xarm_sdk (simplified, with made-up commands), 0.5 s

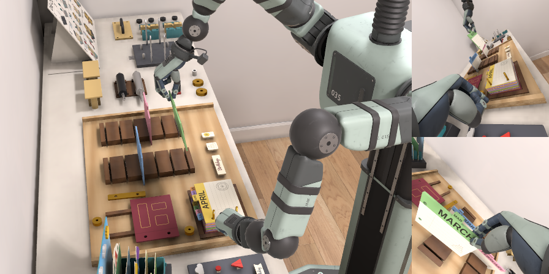R 400 -397 238, -8 12 -99, 96 -26 -11, 0, tips 12 32 104, 20 44 106, 6 45 105, -8 34 49. L 423 13 101, -21 -32 -92, -30 92 -25, 0, tips 18 -37 68, 14 -41 105, 5 -36 63, -8 -34 56. Base. Camera 905 812 1087, -36 -71 -60, -89 45 1
right.set_servo_cartesian([399.8, -397.2, 238.4, -173.7, -5.5, 74.3])
right.set_gripper_position(0)
right.move_thumb(12.3, 32.2, 104.3)
right.move_index(19.8, 43.8, 105.6)
right.move_middle(5.7, 44.5, 104.8)
right.move_ring(-8.4, 33.9, 49.1)
left.set_servo_cartesian([422.9, 12.9, 101.0, -165.0, -17.1, -166.4])
left.set_gripper_position(0)
left.move_thumb(17.9, -37.1, 67.8)
left.move_index(14.3, -40.6, 104.7)
left.move_middle(5.3, -36.3, 62.8)
left.move_ring(-8.2, -33.9, 56.1)
base.move(0.0, 0.0, 0.0)

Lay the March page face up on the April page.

right.set_servo_cartesian([401.6, -342.6, 229.8, -152.8, -3.7, 71.4])
right.move_thumb(13.5, 44.4, 100.1)
right.move_index(18.0, 36.7, 102.9)
right.move_middle(5.0, 39.0, 102.1)
right.move_ring(-8.3, 34.9, 47.1)
left.set_servo_cartesian([423.3, 12.8, 100.7, -165.1, -17.0, -166.4])
left.move_thumb(18.6, -37.0, 68.2)
left.move_index(13.7, -40.3, 104.7)
left.move_middle(5.4, -36.1, 63.2)
left.move_ring(-8.0, -34.1, 55.6)
